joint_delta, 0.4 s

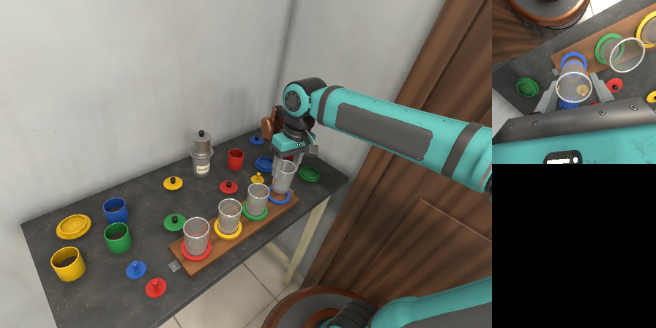R joints -7 -20 120 0 80 7, 447 48 123, 0 1 -100, 0 100 1, 58. Camera 32 492 613, 62 -46 -63, -51 -85 12

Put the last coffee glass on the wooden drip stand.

R498500507500492502490
